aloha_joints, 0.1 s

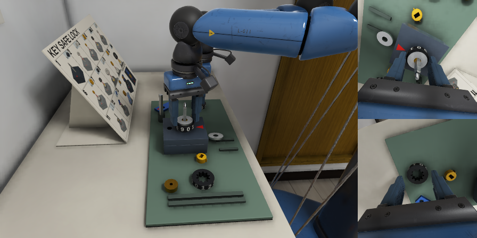R joints -3 3 86 0 -89 6, 453 -198 53, 0 0 -100, 5 100 0, 59. L joints -26 23 66 0 -89 -48, 521 -4 93, 0 -1 -100, 97 26 0, 48. Torso joints 815. Base. Camera 576 501 426, -7 -83 -55, -100 7 1
[-0.460, 0.397, 1.156, 0.007, -1.549, -0.846, 0.51, -0.049, 0.056, 1.495, -0.003, -1.555, 0.101, 0.62, 0.815, 0.000, 0.000, 0.000]

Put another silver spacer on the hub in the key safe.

[-0.460, 0.398, 1.157, 0.007, -1.550, -0.846, 0.56, -0.049, 0.056, 1.496, -0.003, -1.555, 0.101, 0.62, 0.815, 0.000, 0.000, 0.000]
